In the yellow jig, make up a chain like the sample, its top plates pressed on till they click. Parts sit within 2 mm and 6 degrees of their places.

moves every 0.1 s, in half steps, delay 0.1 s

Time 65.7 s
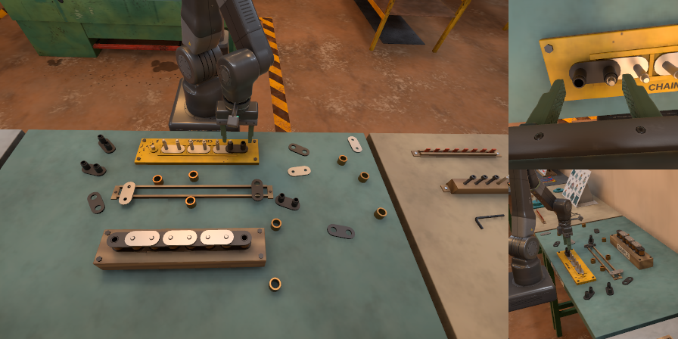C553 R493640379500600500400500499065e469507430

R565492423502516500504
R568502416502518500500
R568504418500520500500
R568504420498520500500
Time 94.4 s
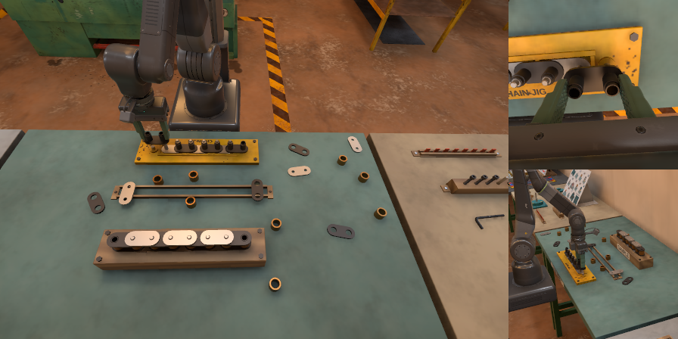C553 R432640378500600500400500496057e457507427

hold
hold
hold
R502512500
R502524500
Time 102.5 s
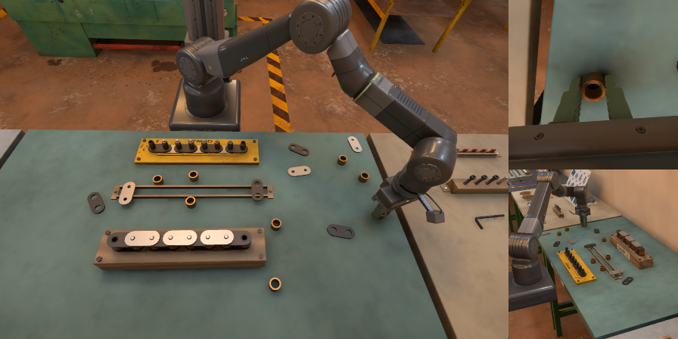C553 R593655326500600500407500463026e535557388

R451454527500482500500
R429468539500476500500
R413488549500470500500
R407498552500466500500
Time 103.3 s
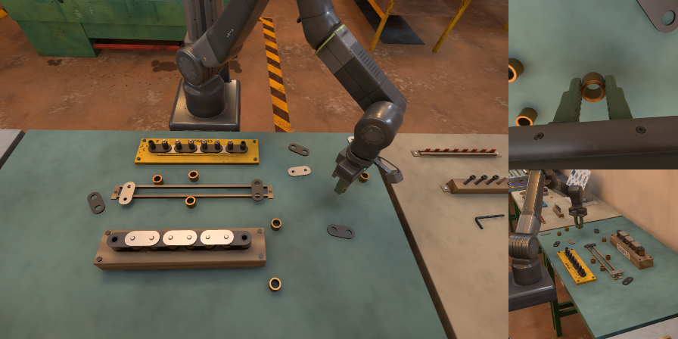C553 R564647343500600500427500432026e516532399

R407492552500466500500
R407486552500468502500
R407482552500468502500
R407478552500466500500
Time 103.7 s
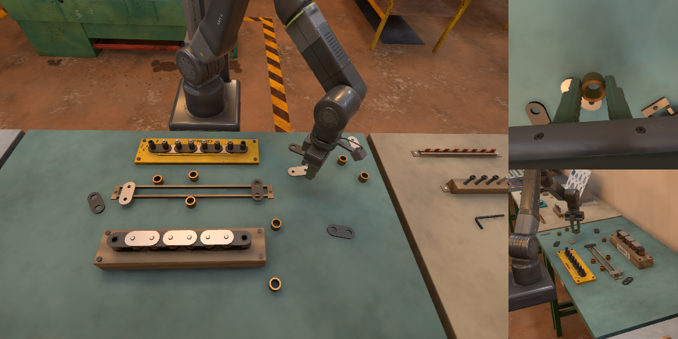C553 R544645354500600500447500415026e503522406

R409474550500466500500
R411470551500468502500
R411468549502468502500
R409472550502468500500
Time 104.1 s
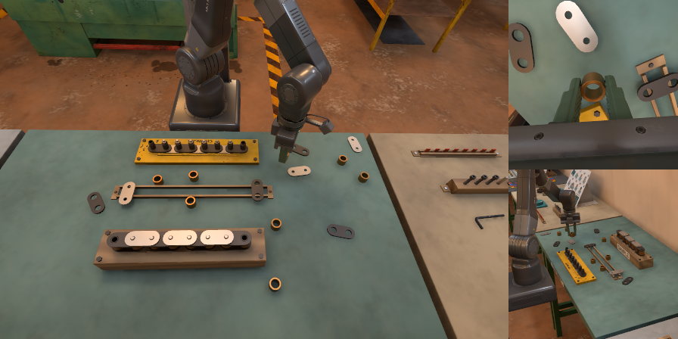C553 R524640365500600499470499405026e488513416

R409478550500468500500
R411488549500470502500
R420498544500472502500
R445510530500480500500
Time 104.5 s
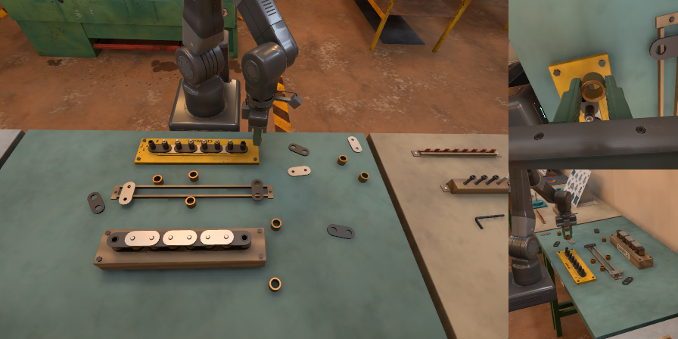C553 R505635376500600500493500400026e473508428

R469518515500490500500
R489514506502496502500
R498504502
hold
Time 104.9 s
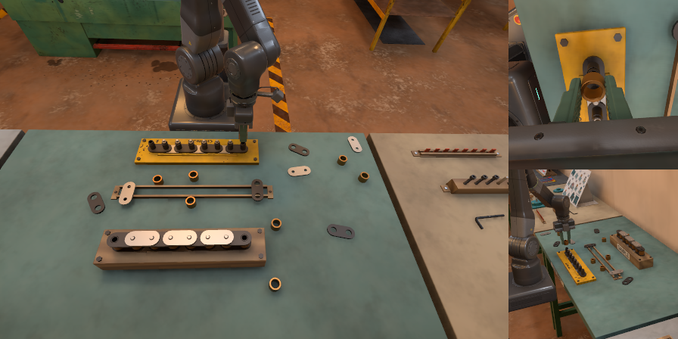C553 R497638380500600500503500400026e469507431

hold
hold
R500500500
R500502498
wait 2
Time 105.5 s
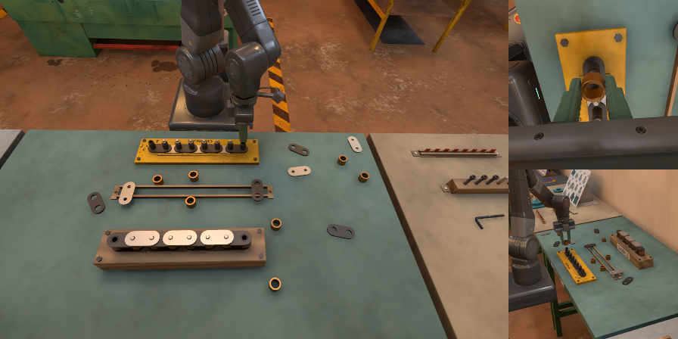C553 R497638380500600500503500400026e470507430

hold
R500508500500500498500
R498518500
R498522500
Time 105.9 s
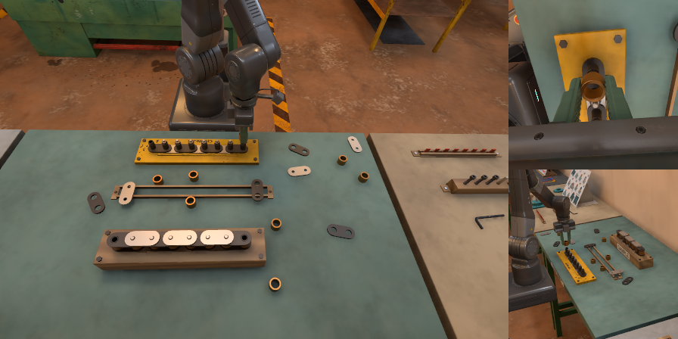C553 R497640380501600500503500400026e470507430

R500520502
R500520502
R498520500
R498522498
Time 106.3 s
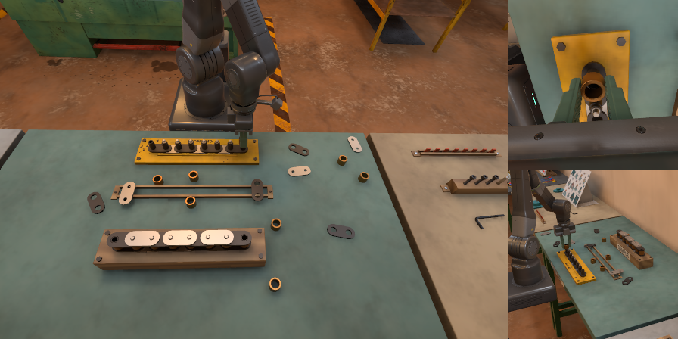C553 R497645380500600500503500400026e474508426

R500522500
R500520500
R500516500
R500510500
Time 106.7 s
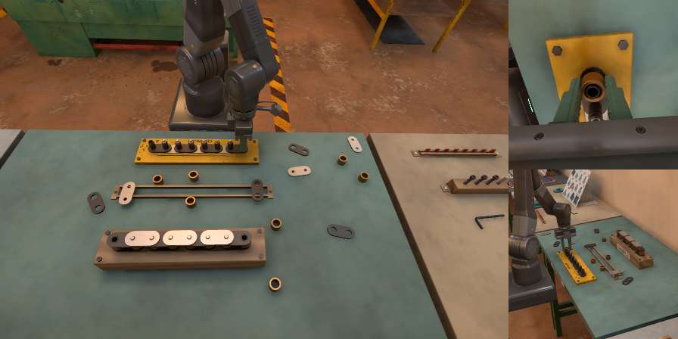C553 R497649380500600500503500400026e478510421

hold
hold
R498500500500500498513
hold
hold
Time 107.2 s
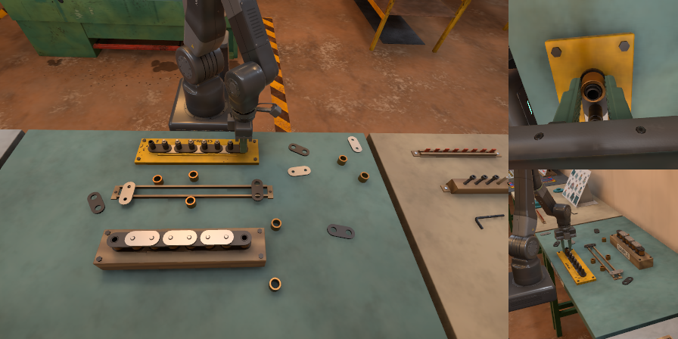C553 R497650380501600500503500400026e479510420

hold
hold
hold
R500490500
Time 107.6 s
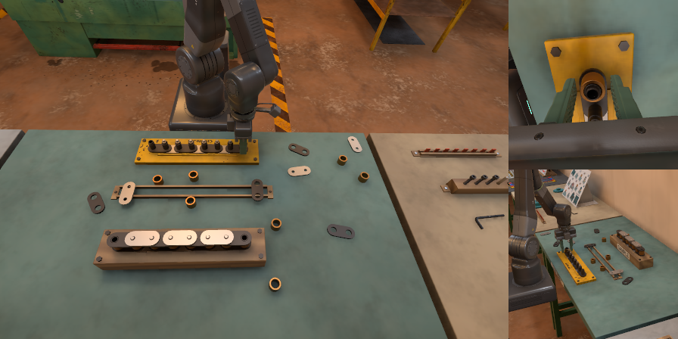C553 R497650380501600500503500400039e479510420

R500474500
R502450500
R508426499
R533430493
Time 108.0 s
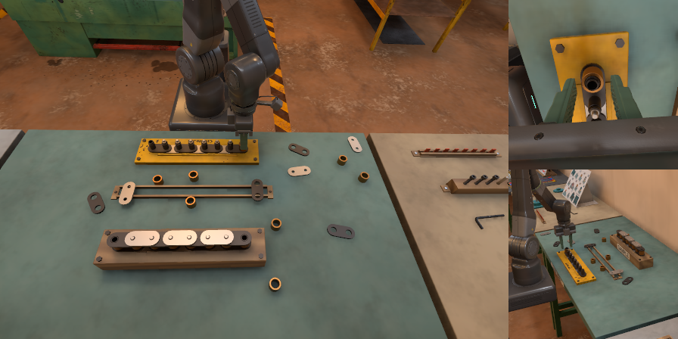C553 R497642380501600500503500400039e474508425

R570462483500500502500
R597490475
R608500473
R605502474
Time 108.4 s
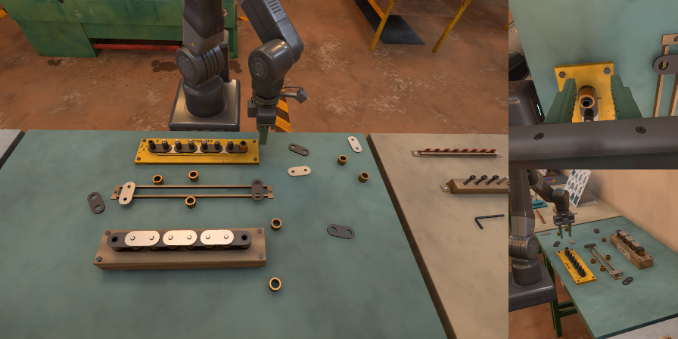C553 R514635376500600500503500400039e475508428

R603504476
R605504474
R605502474
R603502474
